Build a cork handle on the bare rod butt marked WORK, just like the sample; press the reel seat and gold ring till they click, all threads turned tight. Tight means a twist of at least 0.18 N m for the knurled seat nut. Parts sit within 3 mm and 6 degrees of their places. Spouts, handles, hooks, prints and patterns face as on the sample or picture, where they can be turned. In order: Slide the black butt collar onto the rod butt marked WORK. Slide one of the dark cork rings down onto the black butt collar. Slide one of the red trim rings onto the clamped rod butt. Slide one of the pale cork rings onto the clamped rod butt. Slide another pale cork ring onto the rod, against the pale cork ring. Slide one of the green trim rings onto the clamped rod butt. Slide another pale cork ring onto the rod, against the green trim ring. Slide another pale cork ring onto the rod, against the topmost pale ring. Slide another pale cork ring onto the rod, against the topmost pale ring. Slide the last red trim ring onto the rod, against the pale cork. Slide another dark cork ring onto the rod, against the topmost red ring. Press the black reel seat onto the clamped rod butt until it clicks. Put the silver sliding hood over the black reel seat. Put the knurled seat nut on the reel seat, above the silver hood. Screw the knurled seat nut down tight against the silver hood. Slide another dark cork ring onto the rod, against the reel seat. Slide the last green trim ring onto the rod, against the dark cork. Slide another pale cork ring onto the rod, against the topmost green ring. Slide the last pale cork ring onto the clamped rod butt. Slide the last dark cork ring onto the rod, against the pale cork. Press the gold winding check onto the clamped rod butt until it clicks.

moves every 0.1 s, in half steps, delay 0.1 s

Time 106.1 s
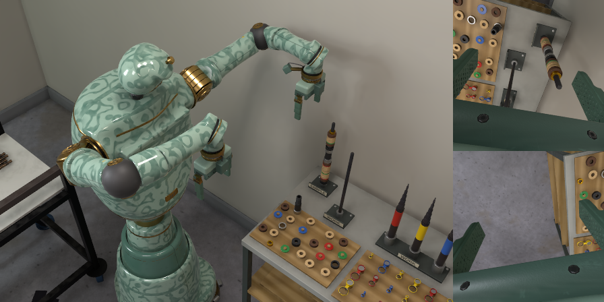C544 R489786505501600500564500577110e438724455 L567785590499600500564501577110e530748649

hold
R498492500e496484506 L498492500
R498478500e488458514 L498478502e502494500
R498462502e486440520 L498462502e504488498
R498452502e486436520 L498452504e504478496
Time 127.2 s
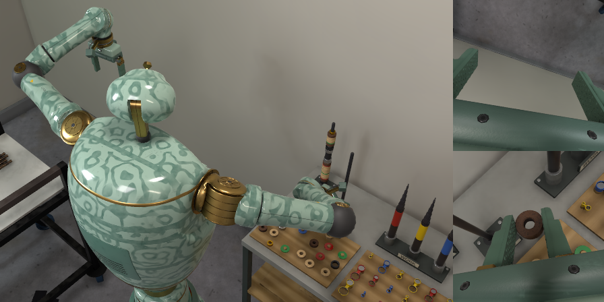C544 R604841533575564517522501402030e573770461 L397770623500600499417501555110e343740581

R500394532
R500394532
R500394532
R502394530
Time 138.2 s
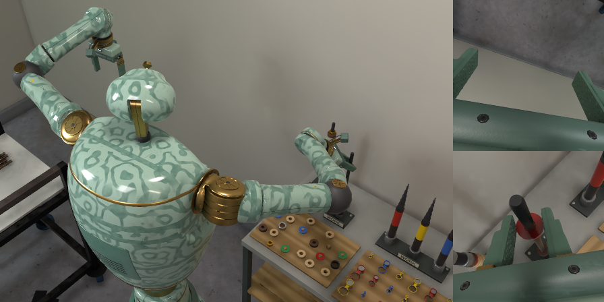C544 R605823556575564517521501402030e570771478 L397771623500600499417501555110e343740581

R498606500
R498606498
R498606498
R498606500
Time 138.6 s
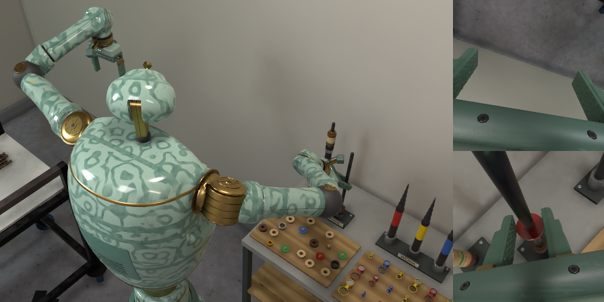C544 R605847556575564517522500402030e564781483 L397770623500600499417501555110e343740581

R498598500
R498586498
R498562500
R498538500
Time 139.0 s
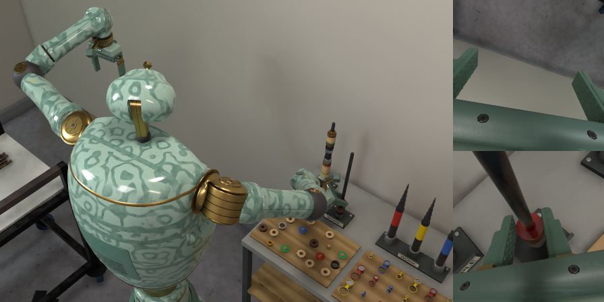C544 R606867556575564517522500402030e556791490 L397770623500600499417501555110e343740581

R498516500
hold
hold
hold
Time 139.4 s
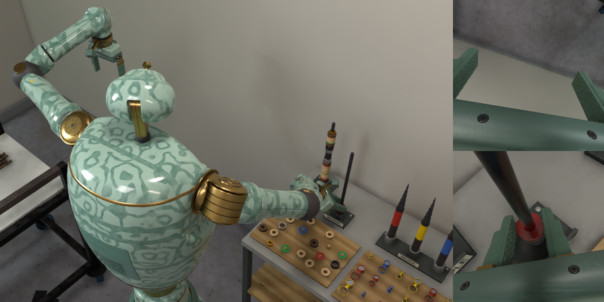C544 R606870557575564517522501402030e555792490 L397770623500600499417501555110e343740581

R498504498500500502511
hold
hold
hold
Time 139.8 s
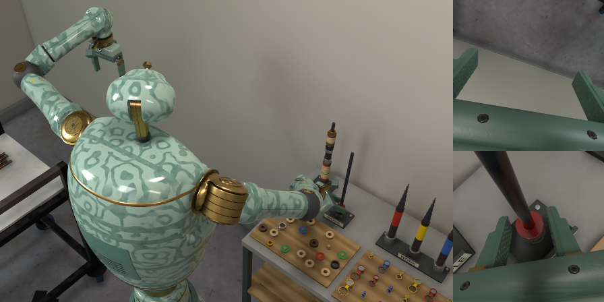C544 R605871557575564517522501402041e555792490 L397771623500600499417501555110e343740581

R488494496e506492500
R466488492
R454488481
R453494461
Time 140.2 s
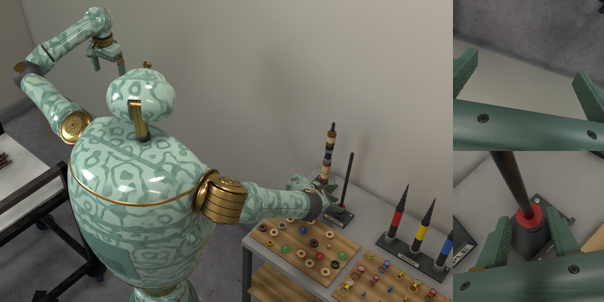C544 R599869555575564517522501402041e557790487 L397771623500600499417501555110e343739581

R463506439
R477516414
R487520410
R493518428
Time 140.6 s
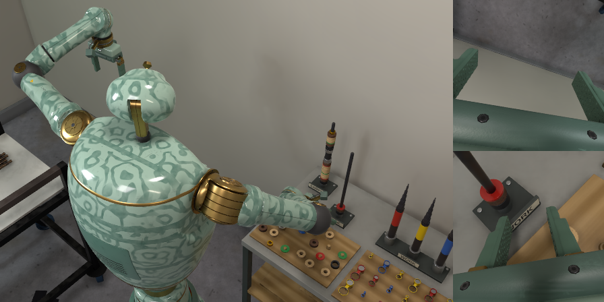C544 R593871538575564517522501402041e562791474 L397770623500600499417501555110e343740581

R495512454
hold
R500502496
hold
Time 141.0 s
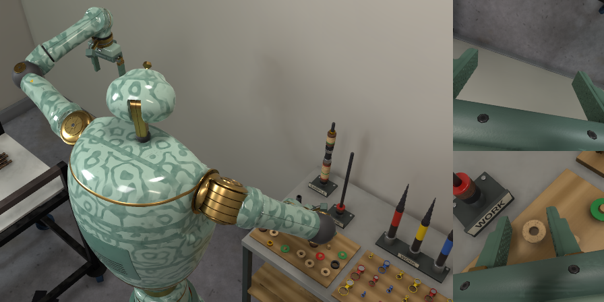C544 R593873533575564517522501402041e562791469 L397770623500600499417501555110e343739581

hold
R500516498
R500534498
R498538498
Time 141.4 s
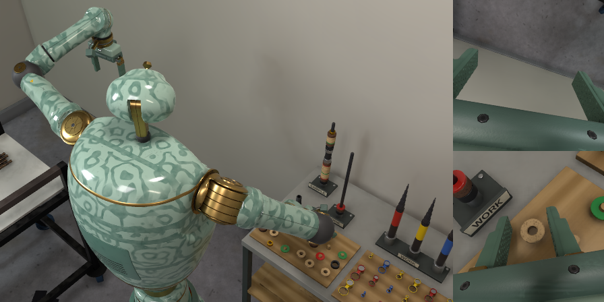C544 R593877532575564517522501402041e561793471 L397770623500600499417501555110e343739581

R500530500
R500516500
hold
hold
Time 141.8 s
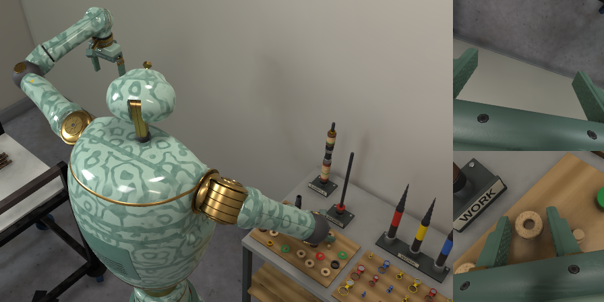C544 R593881532575564517522501402041e559795472 L397770623500600499417501555110e343739581

R500498498500500500480
hold
R498500500
hold
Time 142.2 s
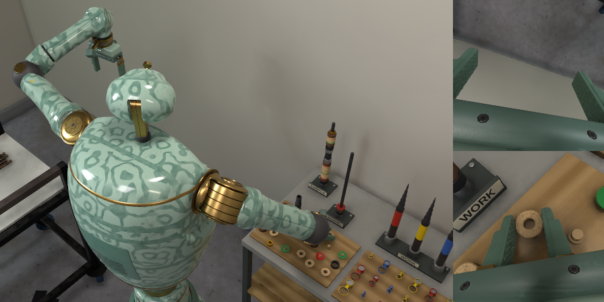C544 R593881532575564517522501402030e559795472 L397770623500600499417501555110e343739581

R500494500
R500472500e516482494
R502444502e526468486
R506418506e532458478
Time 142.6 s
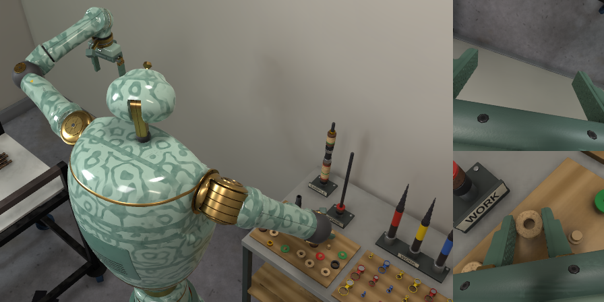C544 R592875532575564517522501402030e562792470 L397770623500600499417501555110e343740581

R508400512e532452478
R510394516
R512394520
R512394522
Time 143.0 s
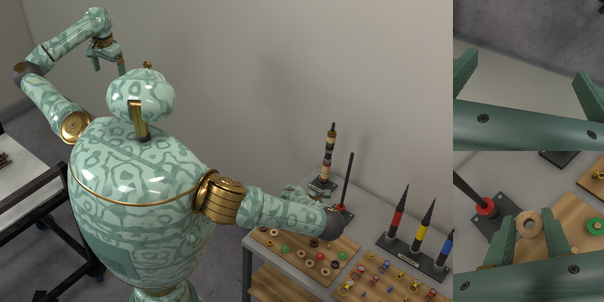C544 R594853536574565517522501402030e568781466 L397770623500600499417501555110e343739581

R512392524
R512392522
R512394522
R514394522e514456506
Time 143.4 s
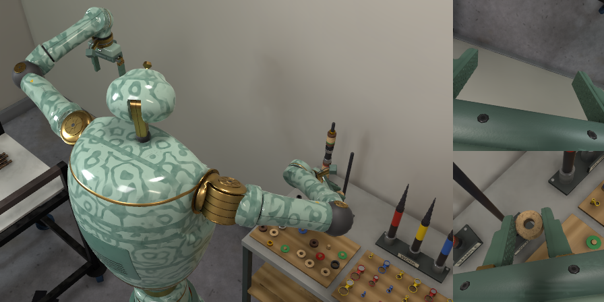C544 R597829540575564517522501402030e572773464 L397770623500600499417501555110e343739581

R512394524
R512394524
R512396522
R512404522
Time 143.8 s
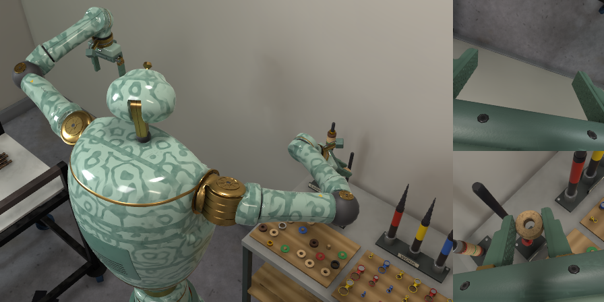C544 R599806545574564517522501402030e574764466 L397770623500600499417501555110e343740581

R514418526
R519450538
R523484546
R518510536
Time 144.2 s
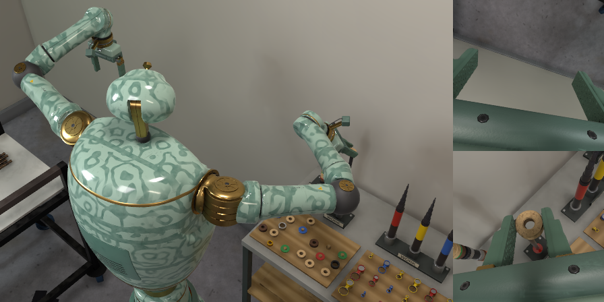C544 R603795553574565517522500402030e574760473 L397770623500600499417501555110e343740581

R510520518
R502516506
hold
hold
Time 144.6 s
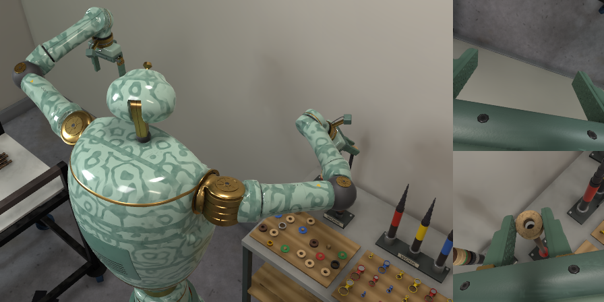C544 R604797556575564517522501402030e573762475 L397770623500600499417501555110e343740581

hold
R502502500
R504506500
R502518500
R498526500
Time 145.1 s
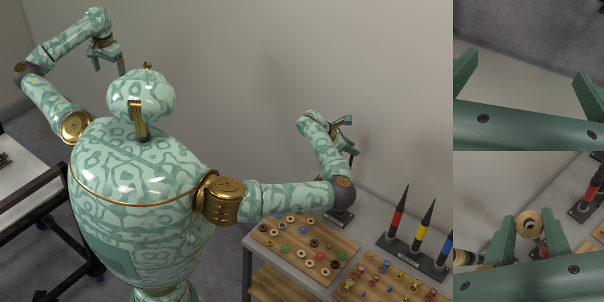C544 R605800556575564517522501402030e573763475 L397770623500600499417501555110e343740581

R498518500
hold
hold
hold
R500534498
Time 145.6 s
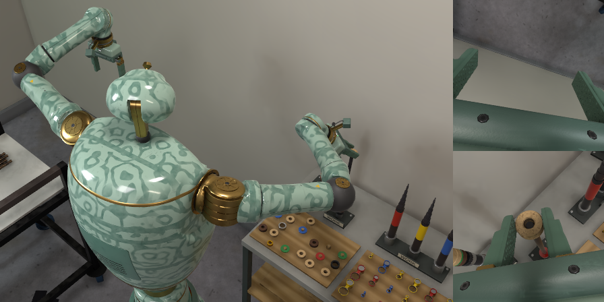C544 R605801556575564517522501402030e573763475 L397770623500600499417501555110e343740581

R500564498
R500592498e492528508
R500610498
R500618500
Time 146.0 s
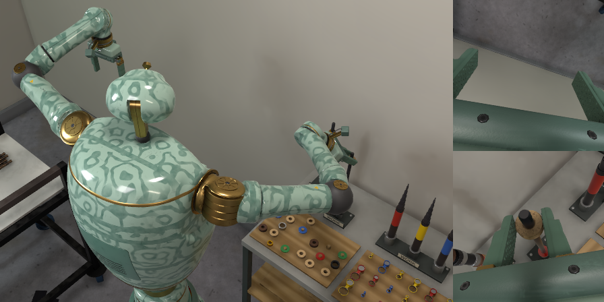C544 R605815556575563517522501402030e571769477 L397770623500600499417501555110e343740581

R500620500
R500620498
R498620498
R498618498
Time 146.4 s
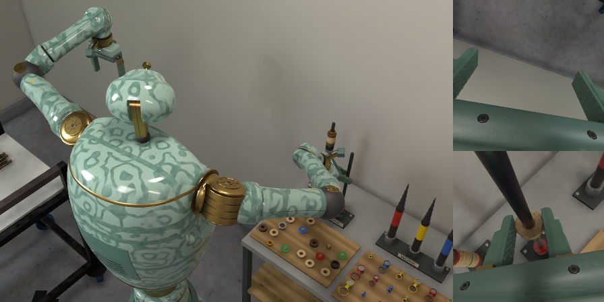C544 R605839556575564517521501402030e566780481 L397770623500600499417501555110e343740581

R498618500
R498610500e461542537
R498596500
R498572500
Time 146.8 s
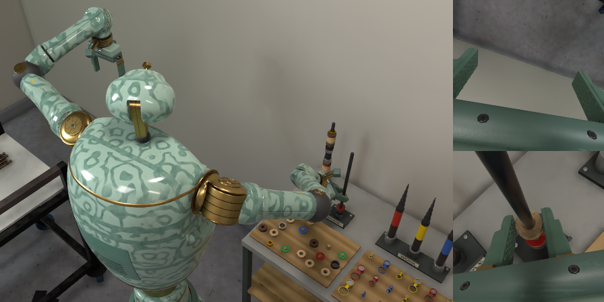C544 R605861556575564517521500402030e558789488 L397770623500600500417501555110e343739581

R498550498
R498526498
hold
hold
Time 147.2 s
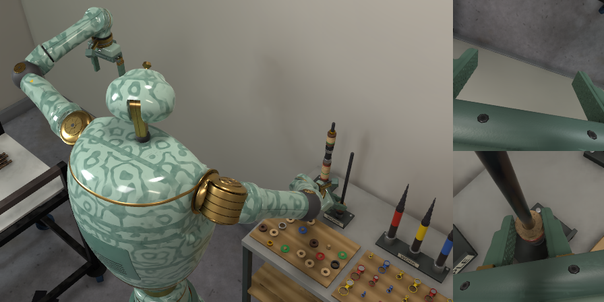C544 R605869556576563517522501402030e555791490 L397770623501600499417501555110e343740581

hold
R498512500498500502512
hold
R500506500500500502500
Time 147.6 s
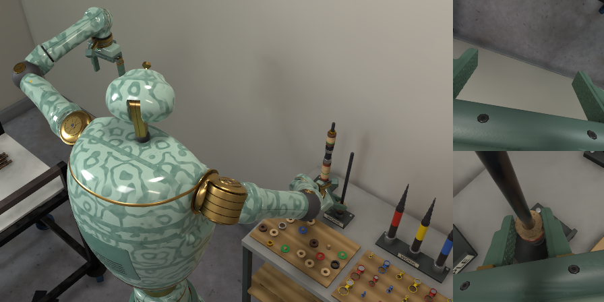C544 R605870556575564517522500402042e554792490 L397771623500600499417501555110e343740581

hold
R492488496
R480474494
R470458494
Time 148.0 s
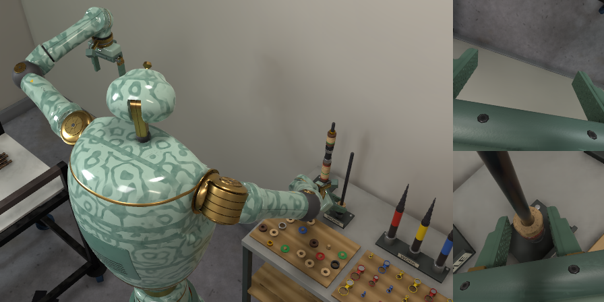C544 R604869556575564517522500402042e557791488 L397770623500600499417501555110e343740581

R464448492
R454450489
R440462489
R426478489
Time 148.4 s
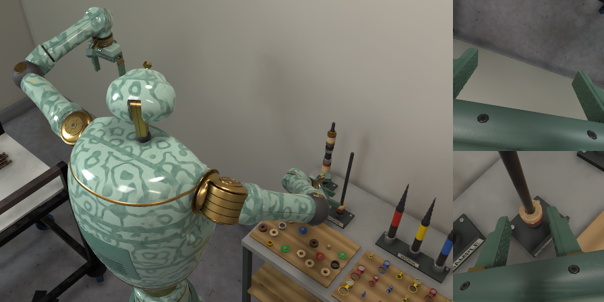C544 R595858554575564517522501402042e561788482 L397770623500600499417501555110e343740581

R412490489e492514498
R404496489e484520504
R400500489e476528508
R406506491
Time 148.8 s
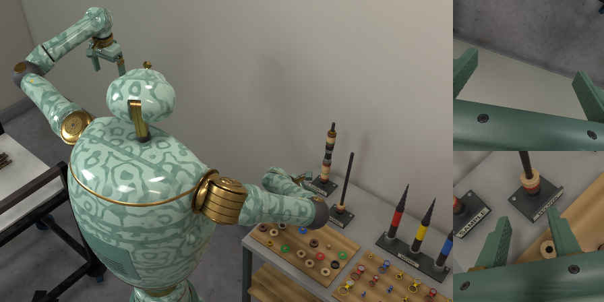C544 R575856552575564517522501402042e558793482 L397770623500600499417501555110e343739581

R420516491
R442536493
R466560496
R482566498
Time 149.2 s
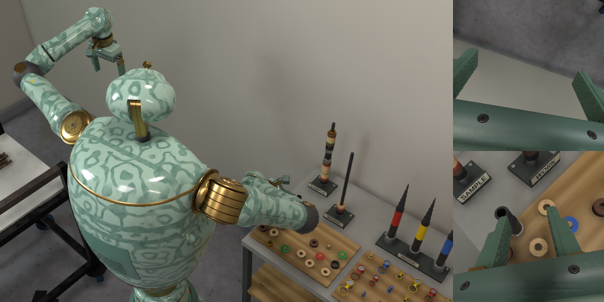C544 R560862551575564517522500402042e551800485 L397770623500600499417501555110e343739581

R492556498
R498538500
hold
R500502498
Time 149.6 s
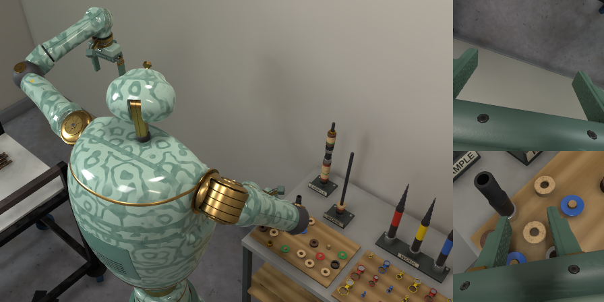C544 R559873551575564516521500402042e547803486 L397770623500600499417501555110e343739581

hold
hold
R500518500
R500534500
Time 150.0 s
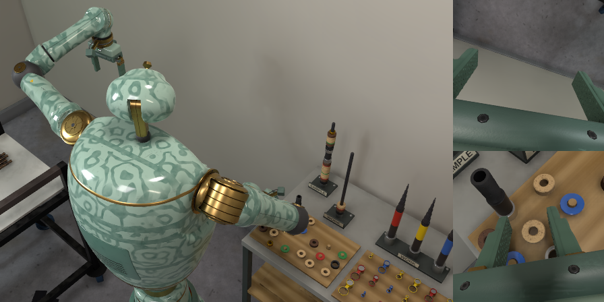C544 R559873551575564517522500402042e546803487 L397770623500600499417501555110e343739581

R500538498
R500530498
R500518498
hold
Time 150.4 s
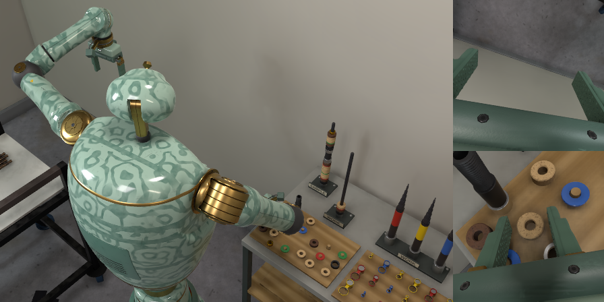C544 R559881550575564516521500402042e543805488 L397770623500600499417501555110e343739581

hold
R500498500500500500479
hold
hold
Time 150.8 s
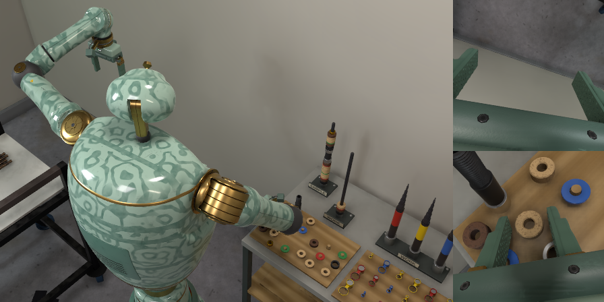C544 R559881550575564516521500402031e543805488 L397770623500600499417501555110e343739581

hold
R500496500
R500474500e518488496
R500446498e532480490
